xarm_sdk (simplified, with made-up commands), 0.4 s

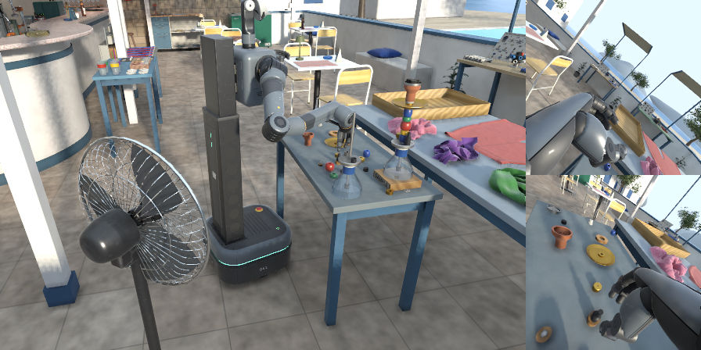R 371 -341 796, -7 9 -99, 85 52 -1, 42, tips 17 17 124, 26 76 124, 6 76 124, -13 41 67. L 478 374 1112, 42 -89 -17, -90 -43 0, 36, tips 17 -20 124, 26 -73 125, 6 -73 124, -13 -40 67. Base. Camera -741 -1641 1492, 41 79 -45, 88 -47 -1
right.set_servo_cartesian([370.7, -341.2, 796.2, -179.4, -6.5, 121.4])
right.set_gripper_position(374)
right.move_thumb(16.9, 17.3, 123.7)
right.move_index(26.2, 76.1, 124.4)
right.move_middle(5.6, 76.0, 124.2)
right.move_ring(-13.1, 40.7, 67.0)
left.set_servo_cartesian([477.7, 374.3, 1111.8, -179.1, -80.1, -65.6])
left.set_gripper_position(320)
left.move_thumb(17.1, -20.3, 123.6)
left.move_index(25.9, -73.0, 124.8)
left.move_middle(5.6, -72.9, 124.4)
left.move_ring(-13.1, -40.3, 66.8)
base.move(0.0, 0.0, 0.0)

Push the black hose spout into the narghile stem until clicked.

right.set_servo_cartesian([371.0, -336.9, 783.2, -179.4, -6.5, 121.3])
right.set_gripper_position(300)
right.move_thumb(16.9, 22.3, 123.7)
right.move_index(26.2, 72.6, 124.4)
right.move_middle(5.6, 72.3, 124.3)
right.move_ring(-13.1, 40.7, 67.1)
left.set_gripper_position(319)
left.move_thumb(16.9, -19.9, 123.6)
left.move_index(25.9, -72.5, 124.7)
left.move_middle(5.6, -73.0, 124.4)
left.move_ring(-13.2, -40.3, 66.5)
